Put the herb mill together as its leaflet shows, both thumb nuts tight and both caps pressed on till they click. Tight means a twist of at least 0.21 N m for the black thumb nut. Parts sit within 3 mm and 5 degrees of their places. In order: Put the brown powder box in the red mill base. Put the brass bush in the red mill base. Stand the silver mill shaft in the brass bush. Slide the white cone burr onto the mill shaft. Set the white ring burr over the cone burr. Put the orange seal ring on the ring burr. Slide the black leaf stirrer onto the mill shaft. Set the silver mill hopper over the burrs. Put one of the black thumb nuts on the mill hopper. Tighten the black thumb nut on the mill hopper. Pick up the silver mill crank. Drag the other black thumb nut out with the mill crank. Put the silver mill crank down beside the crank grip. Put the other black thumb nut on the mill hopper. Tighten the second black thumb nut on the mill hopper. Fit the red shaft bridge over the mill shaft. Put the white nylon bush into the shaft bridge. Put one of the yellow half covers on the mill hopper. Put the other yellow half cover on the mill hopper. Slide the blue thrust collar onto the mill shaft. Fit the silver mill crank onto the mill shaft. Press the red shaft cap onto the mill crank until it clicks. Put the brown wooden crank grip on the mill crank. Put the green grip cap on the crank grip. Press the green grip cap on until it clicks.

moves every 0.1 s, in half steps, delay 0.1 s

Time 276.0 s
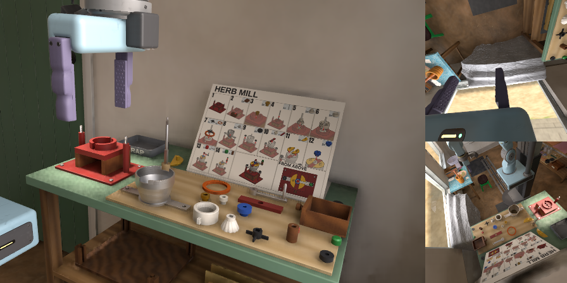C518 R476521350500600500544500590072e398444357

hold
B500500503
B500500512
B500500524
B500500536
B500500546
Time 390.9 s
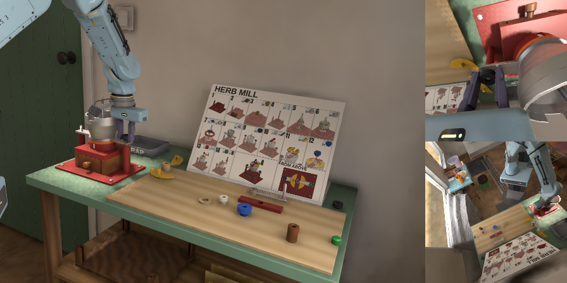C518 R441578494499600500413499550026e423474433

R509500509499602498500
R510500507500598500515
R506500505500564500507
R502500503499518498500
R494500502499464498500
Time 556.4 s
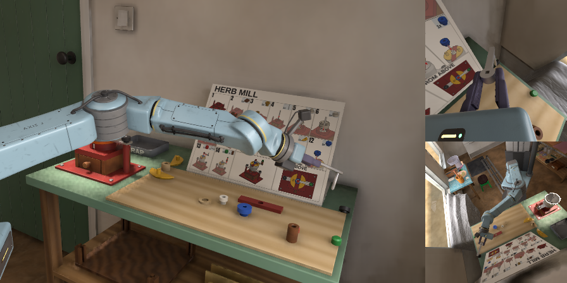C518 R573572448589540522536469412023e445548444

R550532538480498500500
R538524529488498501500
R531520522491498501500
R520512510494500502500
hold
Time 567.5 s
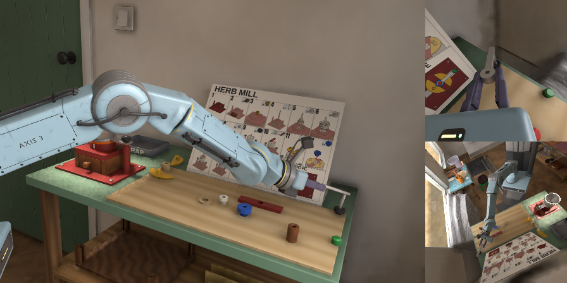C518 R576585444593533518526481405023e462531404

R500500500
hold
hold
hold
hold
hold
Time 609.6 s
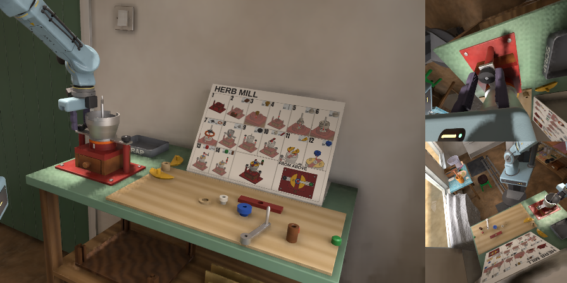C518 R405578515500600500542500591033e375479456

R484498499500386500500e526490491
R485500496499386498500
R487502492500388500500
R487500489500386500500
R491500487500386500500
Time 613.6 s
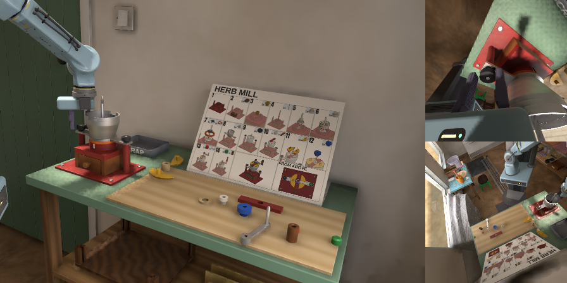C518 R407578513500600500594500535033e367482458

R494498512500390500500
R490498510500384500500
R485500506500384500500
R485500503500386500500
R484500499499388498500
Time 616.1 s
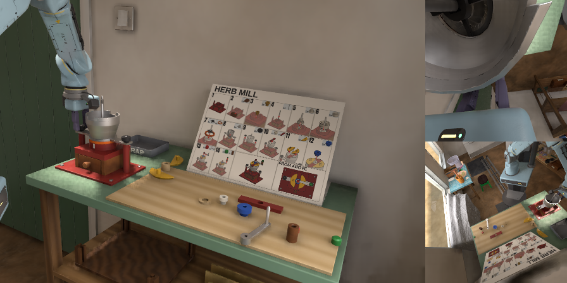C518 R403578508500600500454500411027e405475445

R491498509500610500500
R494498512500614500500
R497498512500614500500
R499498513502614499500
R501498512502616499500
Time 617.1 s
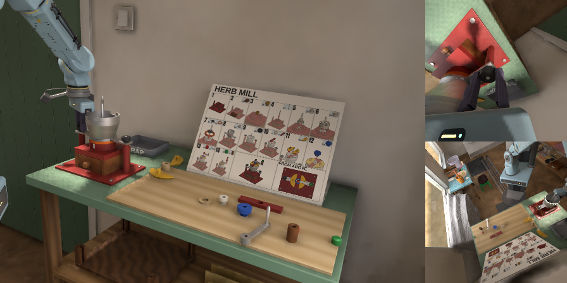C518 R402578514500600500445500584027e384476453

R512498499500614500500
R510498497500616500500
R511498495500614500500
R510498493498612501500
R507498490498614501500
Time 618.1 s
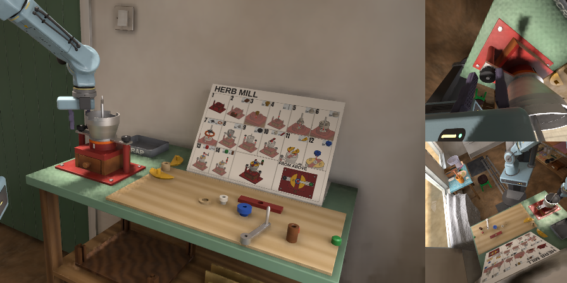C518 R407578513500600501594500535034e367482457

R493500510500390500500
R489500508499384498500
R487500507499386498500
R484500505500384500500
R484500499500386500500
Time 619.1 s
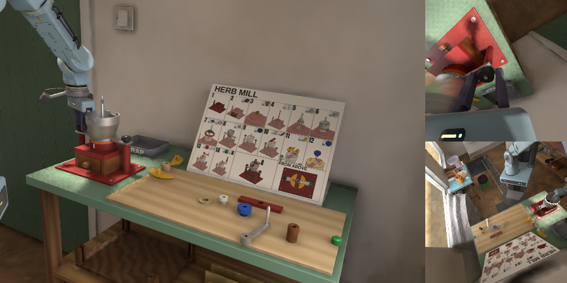C518 R401578514500600500423500564034e387476452

R495500484500388500500
R501500484500386500500
R504500485500386500500
R507500485500388500500
R509500486500386500500
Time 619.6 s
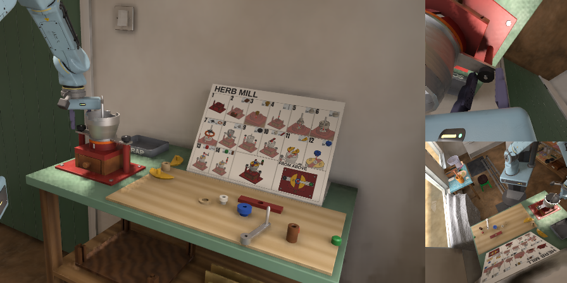C518 R400578510500600500407500462034e397474447

R512500489498394501500
R508500494498434501500
hold
hold
hold
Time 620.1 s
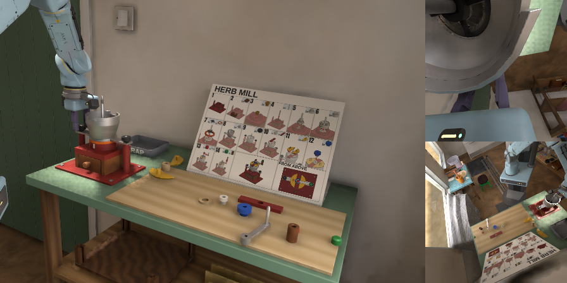C518 R402578508500600500457500410034e405474445

R502500503500500500466
R502500506500506500500
R499500508500544500500
R493500507502582499500
R493500510502598499500
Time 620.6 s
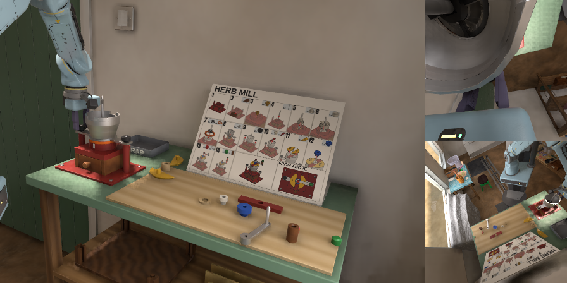C518 R402578509500600500445500417027e404475446

R494500509500600500500
R495500511500600500500
R498500511500600500500
R501500512500600500500
R503500510500600500500
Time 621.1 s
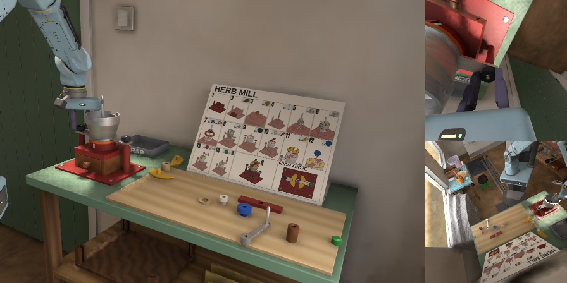C518 R401578511500600500400500497027e394474449

R505500511500602500500
R507500510500600500500e461506514
R509500509500600500500
R509500506499598498500
R512500499499588498500
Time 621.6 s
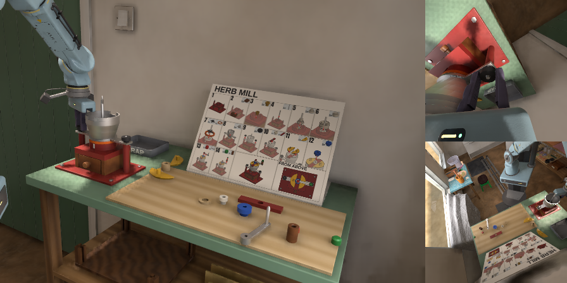C518 R402578514499600500440499580027e385476452

R511500495500576500500
R510500493500566500500
R509500491499558498500
R506500491497548500500
R506500491498538501500
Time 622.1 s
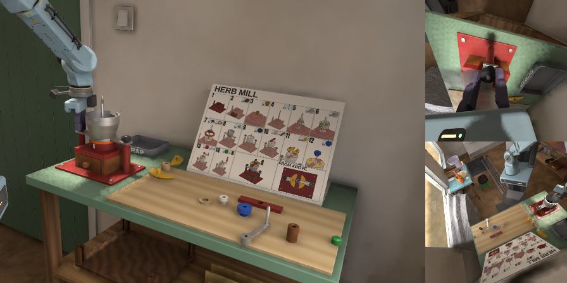C518 R404578515500600501506499600027e378477454

R506500491498522501500
R504500492497508500500
hold
hold
R504500492497516500500
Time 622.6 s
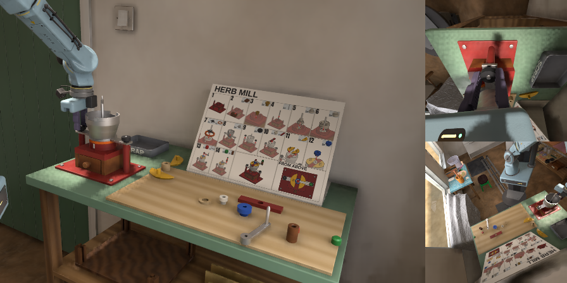C518 R405578515499600501525499597025e377478455

R506498491497534500500
R505498489497538500500
R505498489497534500500
R503498490497528500500
R503498490497520500500
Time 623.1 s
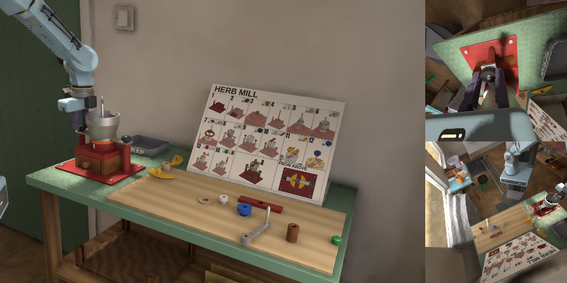C518 R405578514500600501547499588025e374479455

hold
hold
R502498489498518501500
R502498489498532501500
R502498489497532500500
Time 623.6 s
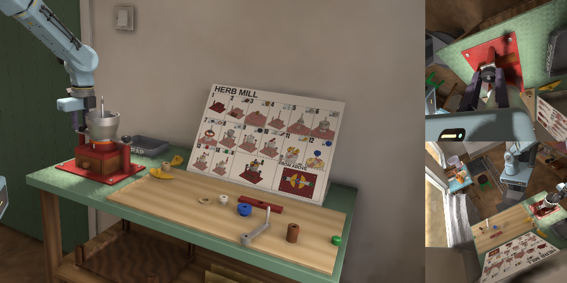C518 R406578514500600501558499581025e373479456

R502498489497530500500
R500498490497524500500
R499498488498518501500
hold
hold
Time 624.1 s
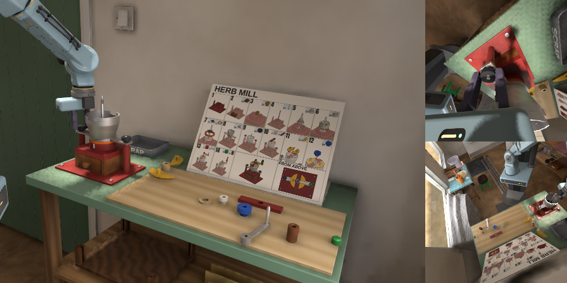C518 R406578514500600502575499566026e371480456

R499498491496502501514
R499498496496494501507
R497500502496458501500
R494500509498418501500
R493500510500400500500
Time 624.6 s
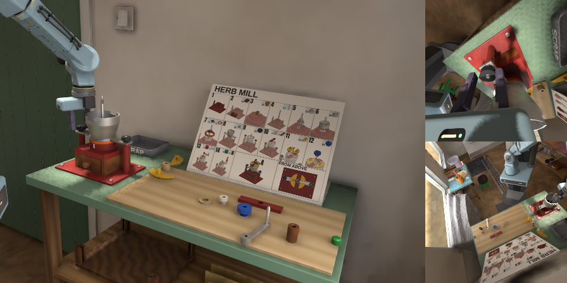C518 R406578514500600500566500575033e372480456

R489500505500404500500
R491500504500440500500
R497500502500478500500
R500500500
hold
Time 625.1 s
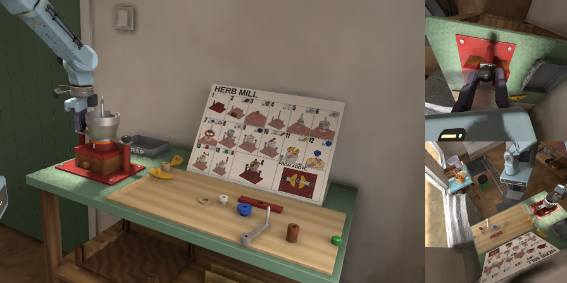C518 R405578516500600501507499600033e379478455

R499500498500502500467
R499500496
R500500493500506500500
R505500494500536500500
R507500490498566501500
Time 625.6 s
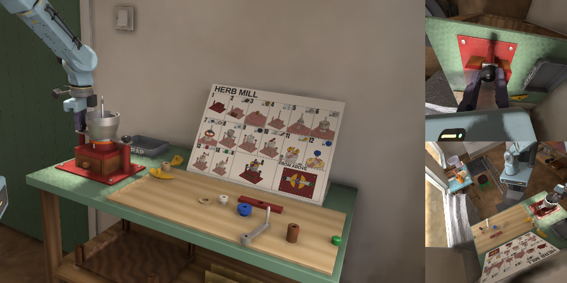C518 R404578515500600501512499599027e378478454

R508500487498574501500
R508500487497568500500
R505500486497552500500
R500500490498534501500
R499500491498518501500
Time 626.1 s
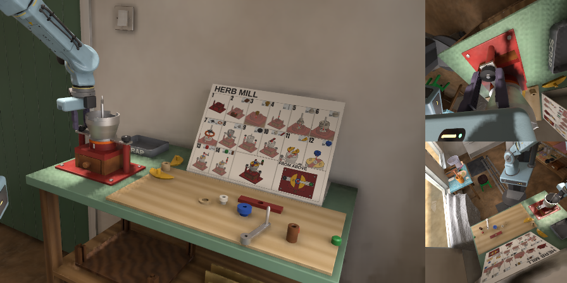C518 R406578514500600501564499577026e373479456

hold
hold
R500500497497504500514
R504500502497504500508
hold
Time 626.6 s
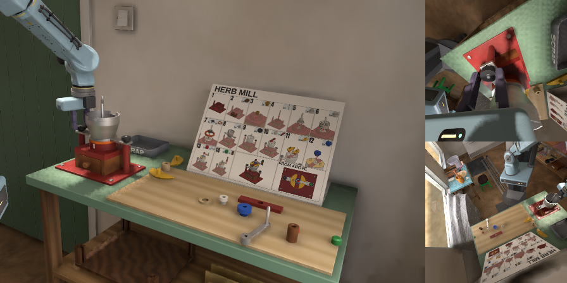C518 R406578514500600500567499574033e372479456

hold
hold
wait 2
R500482500
R501460502
R503436500501498502500
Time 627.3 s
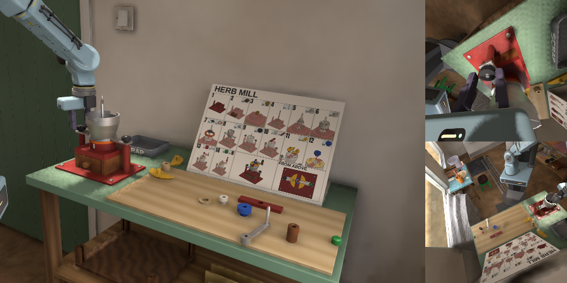C518 R407576514500600500567500574033e372479456

R508418497501494502500
R525402487501482502500
R541398478502468503500e529456454
R558412471504454505500
R569432465502444506500
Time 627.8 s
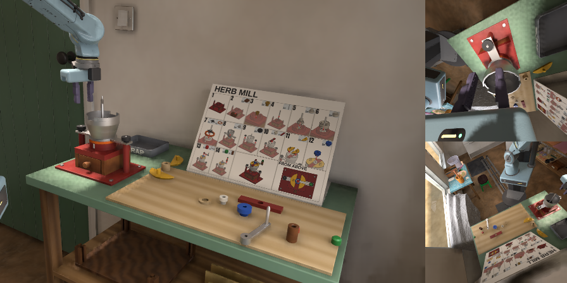C518 R412553512498600501557500582033e376469446

R576454462503440508500
R575470460501440509500
R572482460500440507500
R573490462500440507503
R575494460500440507500
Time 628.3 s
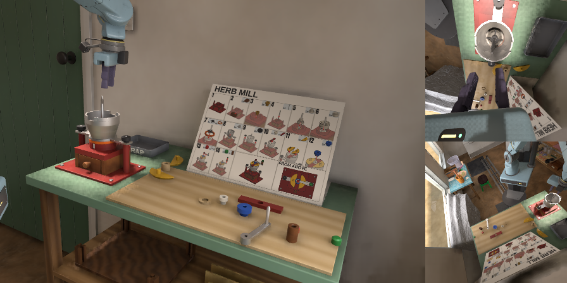C518 R432541501491600500504500600033e393464437

R577498459499440508500
R577502459497438507496
R575508460496440505500
R574510459495440506500
R576514458495438506500
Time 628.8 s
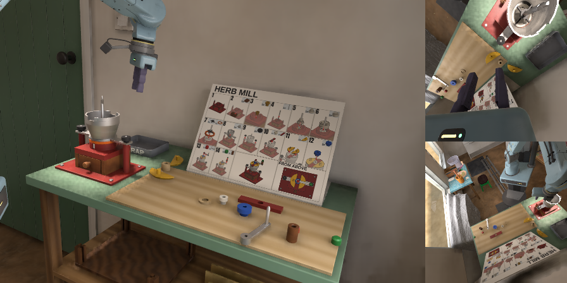C518 R453541490486599492449500586032e409467434

R577518459494440505500
R578520458494440505500
R578524458494440505500
R577528459494440502500
R577534459494440502500
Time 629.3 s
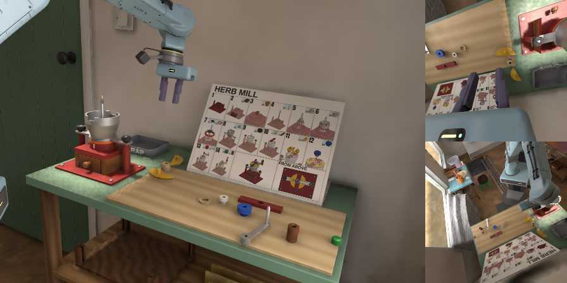C518 R472545480489597480413500549032e424475433

R580538460491440501500
R581544459491438501500
R578548461493438500500
R580552460493440497500
R581556461493440497500
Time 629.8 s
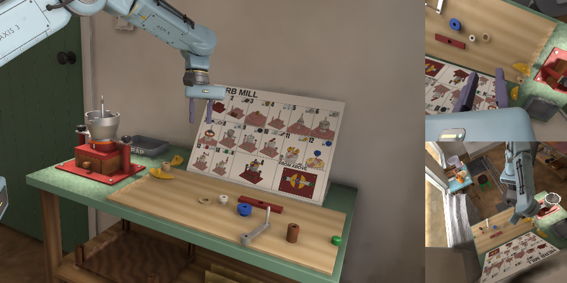C518 R496557467503595469401499487032e435484431

R581560461493438497500
R581560461494438495500
R582560463495440494500
R579560465495442494500
R571556468496446495500
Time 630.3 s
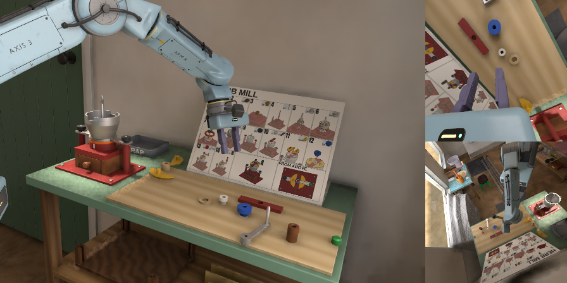C518 R518573457524593471424499435032e446492426

R558544475498454494500
R544532483499466496500
R527522490500478497500
R514510495500488497500
hold
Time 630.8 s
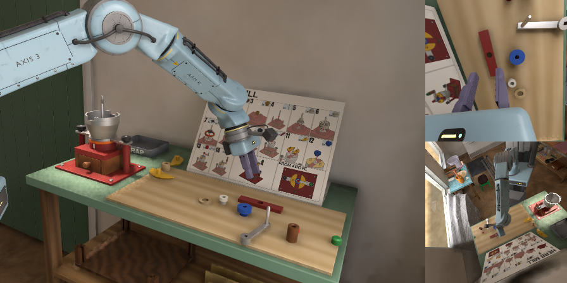C518 R533584450537591480454500411032e454499420

hold
R500500500
R502504499
R502516499
R504530499
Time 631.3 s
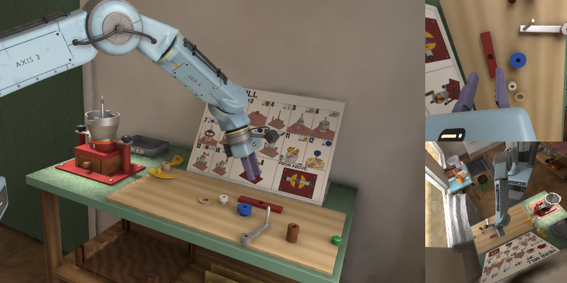C518 R533585450538591481455500411032e454499420

R507546500
R509558499
R508558497
R506548498
R504532502
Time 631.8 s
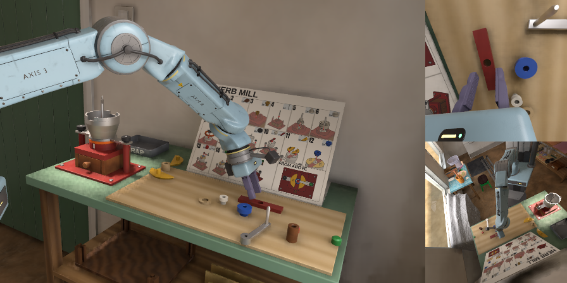C518 R535599449538591481455500411032e457507421

R502520503
hold
R501502502
R501500502500500500468
hold
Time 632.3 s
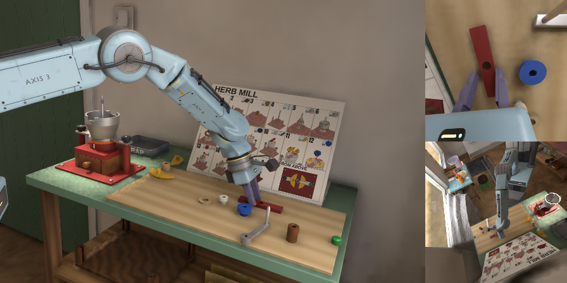C518 R536602450538591481455500411032e459511422

hold
hold
hold
hold
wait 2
R497480500
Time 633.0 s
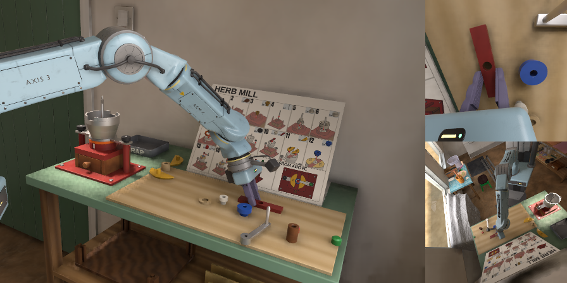C518 R536602450538591481455500411023e459512422

R492458503500502500500
R472442513500512500500
R450438524500522500500
R433432534500530500500
R423436536500536500500
